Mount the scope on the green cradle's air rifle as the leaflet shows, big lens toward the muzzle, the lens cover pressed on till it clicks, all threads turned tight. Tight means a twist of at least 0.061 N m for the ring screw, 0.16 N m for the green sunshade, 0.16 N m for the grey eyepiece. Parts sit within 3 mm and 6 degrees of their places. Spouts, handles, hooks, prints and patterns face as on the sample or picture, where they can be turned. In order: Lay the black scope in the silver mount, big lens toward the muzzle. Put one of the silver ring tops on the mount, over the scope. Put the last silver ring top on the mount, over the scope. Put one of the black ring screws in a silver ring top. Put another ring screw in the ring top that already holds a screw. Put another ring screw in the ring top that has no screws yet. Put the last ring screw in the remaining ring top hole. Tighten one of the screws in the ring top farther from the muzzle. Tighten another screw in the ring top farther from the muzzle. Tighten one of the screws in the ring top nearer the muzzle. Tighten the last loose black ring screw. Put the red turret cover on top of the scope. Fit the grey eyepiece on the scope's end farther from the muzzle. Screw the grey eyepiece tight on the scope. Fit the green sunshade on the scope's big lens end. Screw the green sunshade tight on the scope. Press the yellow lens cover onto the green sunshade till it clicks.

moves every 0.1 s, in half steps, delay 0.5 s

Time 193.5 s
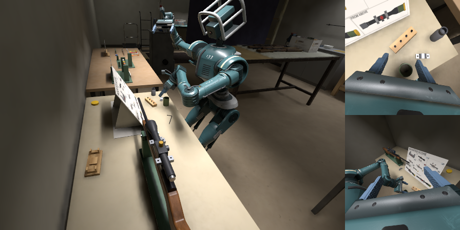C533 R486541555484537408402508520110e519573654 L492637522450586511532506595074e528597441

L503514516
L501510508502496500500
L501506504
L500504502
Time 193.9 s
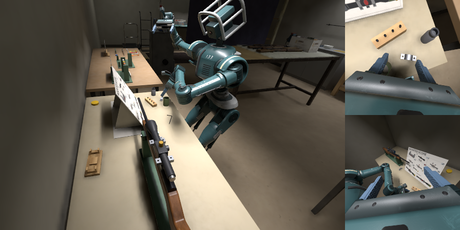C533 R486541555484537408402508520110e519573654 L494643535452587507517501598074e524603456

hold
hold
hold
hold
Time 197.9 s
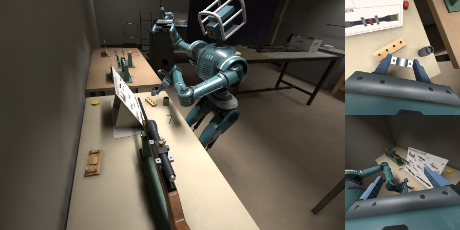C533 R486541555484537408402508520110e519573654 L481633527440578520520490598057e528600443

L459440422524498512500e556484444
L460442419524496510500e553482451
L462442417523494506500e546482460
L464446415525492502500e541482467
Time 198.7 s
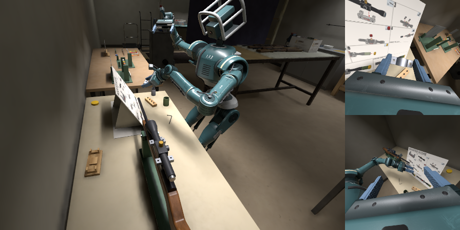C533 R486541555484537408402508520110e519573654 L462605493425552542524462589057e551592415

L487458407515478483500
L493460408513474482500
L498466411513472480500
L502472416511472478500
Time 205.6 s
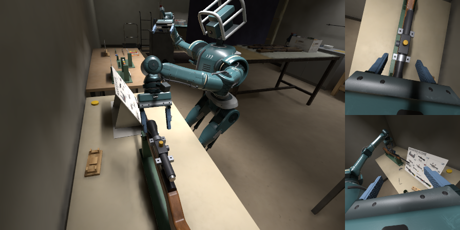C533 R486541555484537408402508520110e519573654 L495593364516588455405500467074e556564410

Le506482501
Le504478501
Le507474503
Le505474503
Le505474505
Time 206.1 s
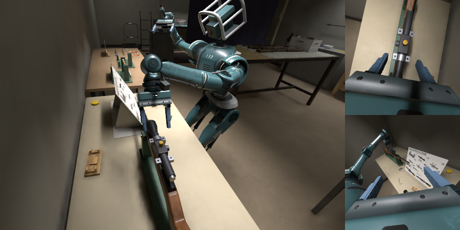C533 R486541555484537408402508520110e519573654 L495593364516588455405500467074e556563411

Le503474506
Le501474508
Le501474508
hold
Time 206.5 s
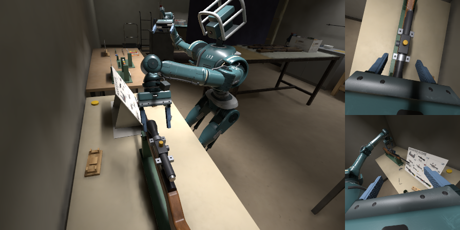C533 R486541555484537408402508520110e519573654 L495593364516588455405500467074e557558411

hold
L500502500
hold
hold
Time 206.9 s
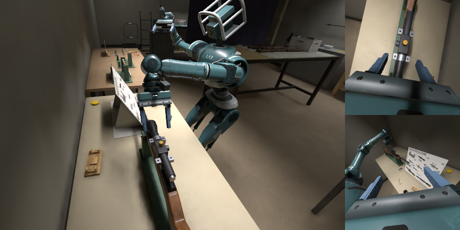C533 R486541555484537408402508520110e519573654 L495593364516588455406500467074e558552413

L504498512502502500500
L508494525502504502500
L514492546503508504500
L521496565505510505500e554486481
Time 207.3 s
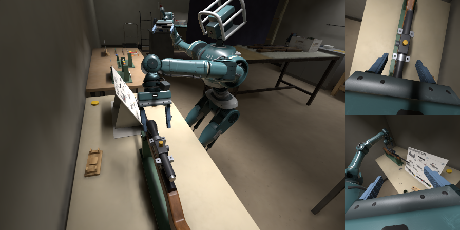C533 R486541555484537408402508520110e519573654 L495593364516588455405500467074e558552413

L524504583507512505500
L526518595507514505500
L524534595505514505500
L521548590503514504500
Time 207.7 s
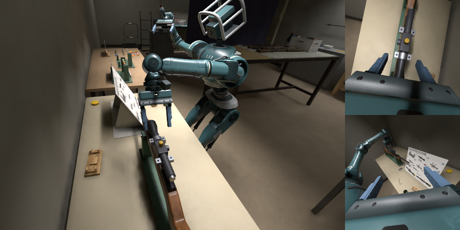C533 R486541555484537408402508520110e519573654 L496592368514588455405499470074e563551410

L514564583500512502500
L507574578498510502500
L500578573494508501500
L491580568489506498500e455506511
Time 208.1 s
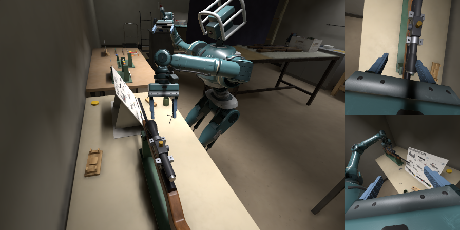C533 R486541555484537408402508520110e519573654 L502595387506590458402496479074e575551406

L482580564487502496500e433504521
L475580559485500496500e421512527
L470580554485500494500e411520537
L467576546485498492500
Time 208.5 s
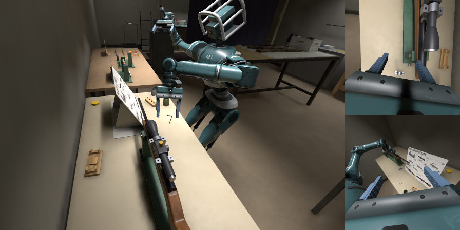C533 R486541555484537408402508520110e519573654 L504609405500590456401494488074e574555405

L468568540485498494500
L473558533487498496500
L478546524489498496500
L483536517491498497500
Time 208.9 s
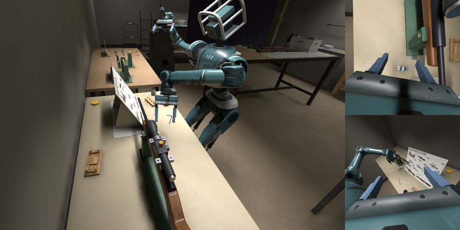C533 R486541555484537408402508520110e518573654 L500627418501584446401495490074e557557411

L489524510496500499500
L495514505498500498500
hold
hold
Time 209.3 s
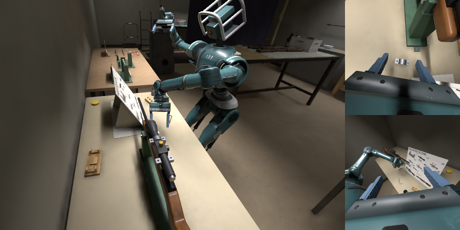C533 R486541555484537408402508520110e518573654 L493641427506578437401499489074e542565421

hold
hold
hold
L499508496
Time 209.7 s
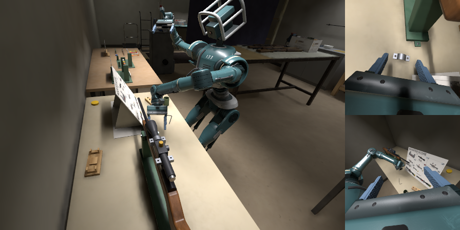C533 R486541555484537408402508520110e518573654 L491646429508575435401500488074e538567424

L500516490500498500500
L503528481500496500500
L502536477
L503536479500498500500
L503530483
L502522489
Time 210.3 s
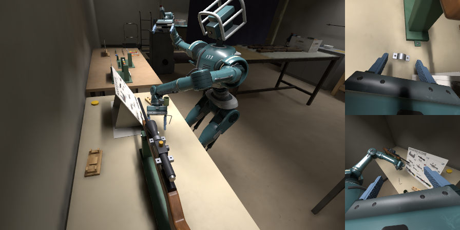C533 R486541555484537408402508520110e518573654 L491647428508575435401500488074e538568423

L501514494
L499506496
hold
hold
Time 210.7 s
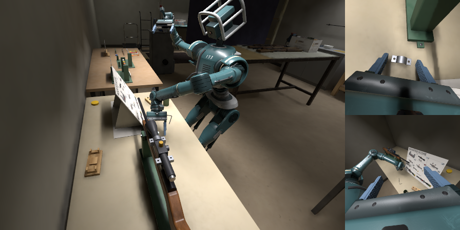C533 R486541555484537408402508520110e518573654 L492654423510575435401500486074e539573423

L500504498500500502500
L500504498500500502460
L500504498500500502460
L500504498500500502460
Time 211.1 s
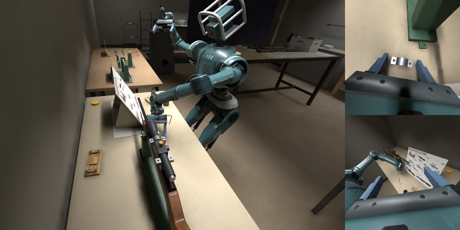C533 R486541556484537408402508520110e518573654 L492656423510575435401501486075e539573423

L495504497500502502460
L495504497500502502460
L498504498500500502490
L498504498500500502490
L498504500500502502490
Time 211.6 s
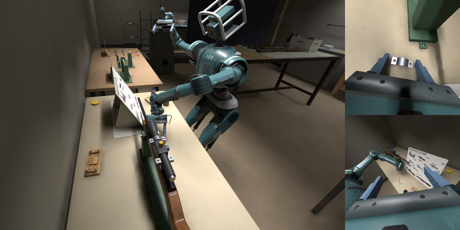C533 R487541555484537408402508520110e518573654 L493656423510575435401501485061e539573423

hold
hold
hold
hold
L500500498
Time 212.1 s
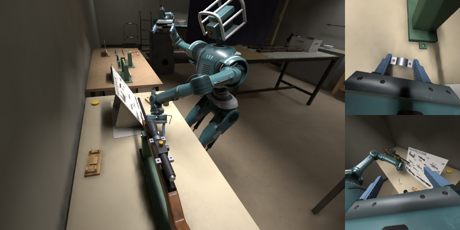C533 R486541555484537408402508520110e518573654 L492656422510575435401500485057e539573422

L500492498
L500478500
L502464500
L511450492502498500500
L520440485504498501500
L530430475507498503500
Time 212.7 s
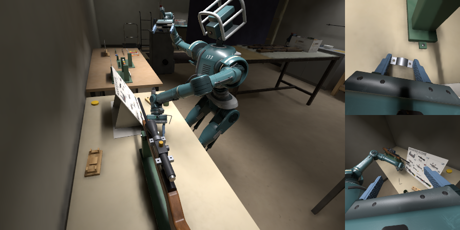C533 R486541555484537408402508520110e518573654 L492656422509576435401500486057e539573422

L539426465509498503500
L541426455509498505500
L542426448509498505500
L539428441509498503500
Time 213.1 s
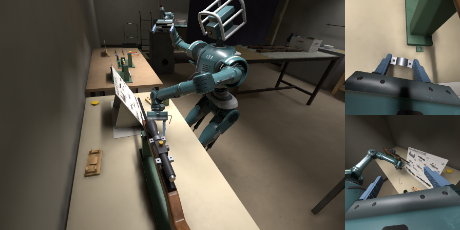C533 R486541555484537408402508520110e518573654 L493647421509576436401499486057e544567418

L534430436509496503500
L527434429508494501500
L518436424506494501500
L511438421502494502500e537488494
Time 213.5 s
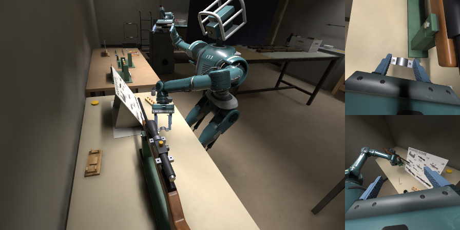C533 R486541555484537408402508520110e518573654 L502630413507581441401497484057e562559408

L505440418500494500500e520486499
L496442415498494498500e503484504
L490446413495494497500
L485450409491494495500
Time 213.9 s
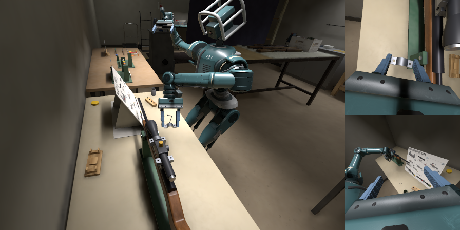C533 R486541555484537408402508520110e518573654 L509615398507585447402496481057e577557404

L481454410489492496500
L477464413489492496500
L478476418489494496500
L480488430487494496500
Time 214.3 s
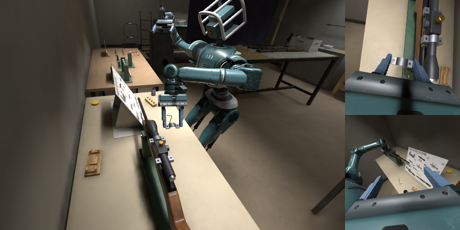C533 R486541555484537408402508520110e519573654 L509602379510585448403497476057e578554404

L482496442489494496500
L485502456491496495500
L487506470493498497500
L493506481494500499500
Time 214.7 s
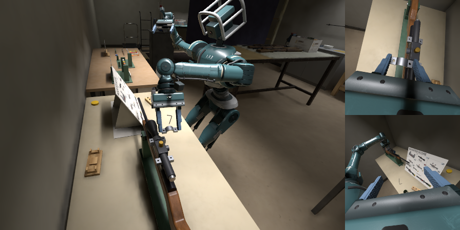C533 R486541555484537408402508520110e519573654 L506593359516581444404499471057e568552408

L496504490
hold
L498500500
L498500500
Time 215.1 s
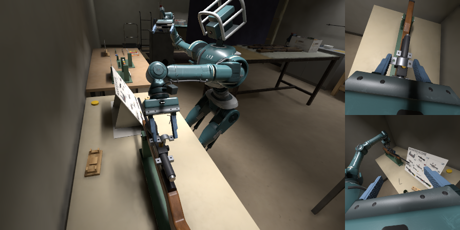C533 R486541555484537408402508520110e519573654 L503592347521577439406500467057e559554411

hold
hold
L501504496
L503508491500498500500
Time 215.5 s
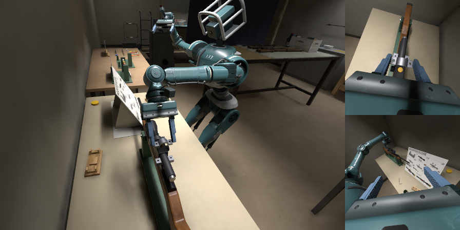C533 R486541555484537408402508520110e519573654 L502593346521575438406500467057e558554412

L505516483500498498500
L507522479
L507524479
L507524481502500500500
L504522489
L499520496500500500500
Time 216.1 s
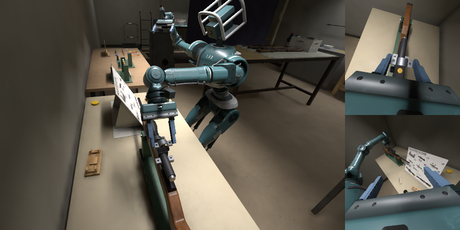C533 R486541555484537408402508520110e519573654 L502594344522575438406500466057e557556412

L500518500
L500514500
L500510500
L500508500
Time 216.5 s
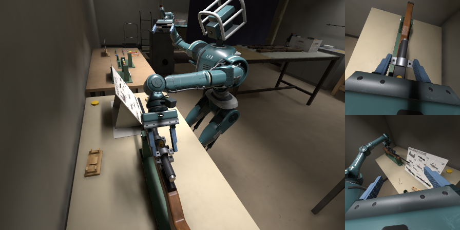C533 R486541555484537408402508520110e519573654 L504599340523576439406501466057e556559411

hold
hold
hold
L500504500500500500517
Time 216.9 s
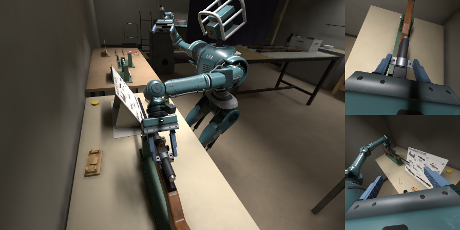C533 R486541555484537408402508520110e519573654 L504603339523575438406501466057e556560411

hold
hold
hold
hold
hold
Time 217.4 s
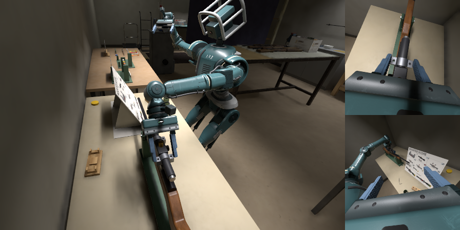C533 R486541555484537408402508520110e519573654 L504603339523575438406501466058e556560411

L498494502
L499486504
L496476511
L495466519
L489460534502506500500
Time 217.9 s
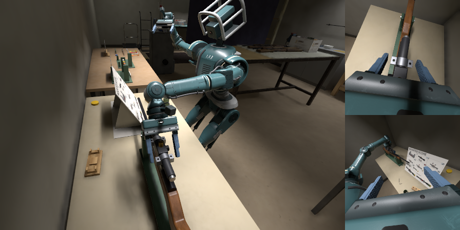C533 R486541555484537408402508520110e519573654 L504604339523575438406501466074e557560411

L486462549504512499460
L483474568506520499460e533468492
L479486584508526499460
L477496595508530499460
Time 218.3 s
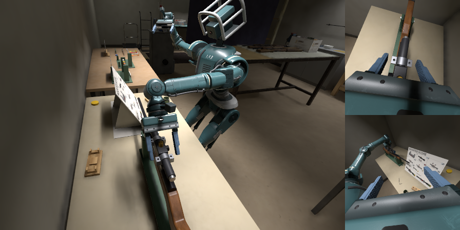C533 R486541555484537408402508520110e519573654 L503600341523575438406501466074e557558411

L476504601508534501467
L476512603508536501500
L478518603508536501500
L479524605509534503500
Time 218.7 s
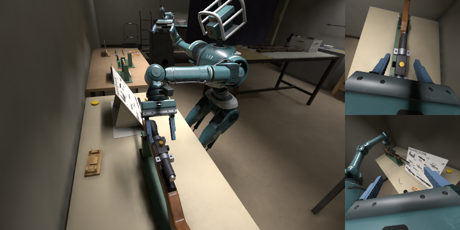C533 R486541555484537408402508520110e519573654 L500593354516577438403502478055e564551410

L480528603507534503500e512502496
L484532602507536503500e508498499
L484532602507536505500
L486534602505534505500
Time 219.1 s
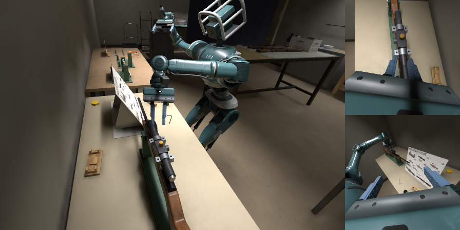C533 R486541555484537408402508520110e519573654 L494594376500581441400503504019e570551408

L488536599503534506500
L488538599503536506500
L490538601503536506500
L493538603501534506500e477500508
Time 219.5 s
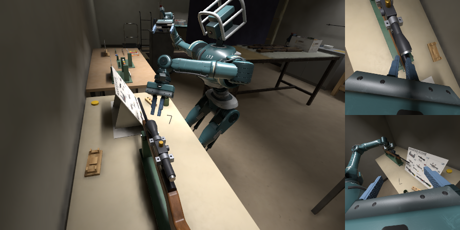C533 R486541555484537408402508520110e519573654 L490600399482583447405499531017e572551407

L493536603501534506500e471498511
L494536600501536506500e469504511
L496538600499536506500e462508514
L496538600497534507500e454508518
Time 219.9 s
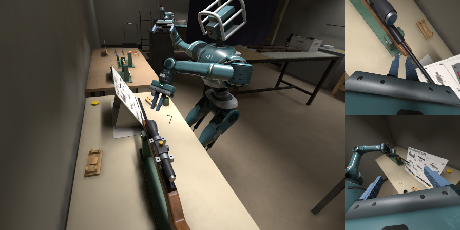C533 R486541555484537408402508520110e519573654 L488608422466583456417495555017e570553407

L497538602497534507500e447514523
L499538602497536507500e446514527
L499536602497536507500e443514534
L500538601495536507500e438518543
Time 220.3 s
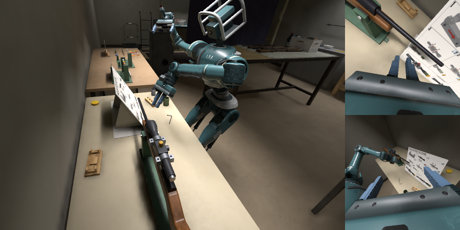C533 R486541555484537408402508520110e518573654 L486616444451581467435491575017e562554410

L500538601495534507500e437522547
L500538599495534505500e438526553
L502540597493534505500e440528556
L503540593493532505500e445532560
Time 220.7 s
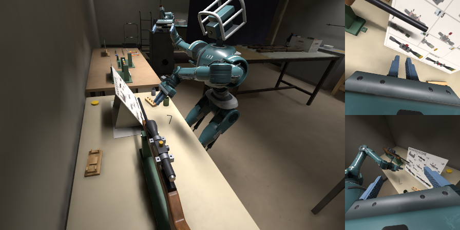C533 R486541555484537408402508520110e519573654 L485625467440577480457490590017e549557416

L502538587493530505500e452528555
L502532573494526503500e463524549
L501526557494520503500e472520541
L502518536496512503500e482512527
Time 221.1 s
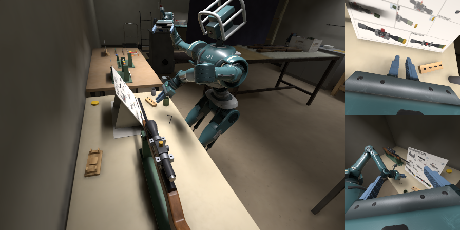C533 R486541555484537408402508520110e518573654 L486633489433574493483493598017e535562428

L501510520498508500500
L501504508
hold
hold
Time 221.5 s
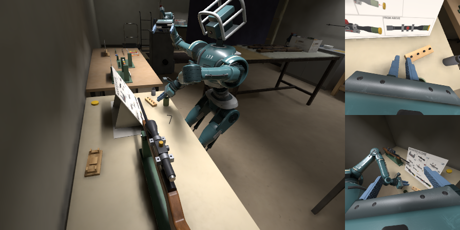C533 R486541555484537408402508520110e519573654 L486641507430572504504499600017e526568439

hold
hold
hold
L492502503
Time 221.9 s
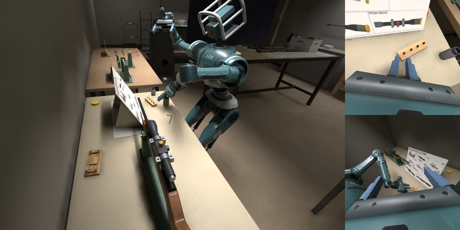C533 R486541555484537408402508520110e519573654 L486643511430571507510500600017e525568441

L483506505
L471512509500500502500
L463518510
L467524508
L477524506
L486518502
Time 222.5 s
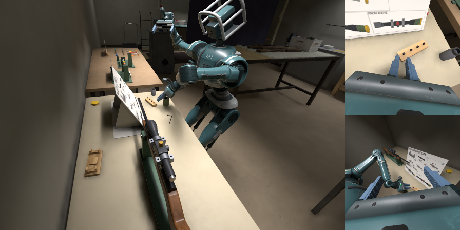C533 R486541555484537408402508520110e519573654 L484644512430571506509500600017e525569442

L492512501
hold
hold
L500500500500500500482
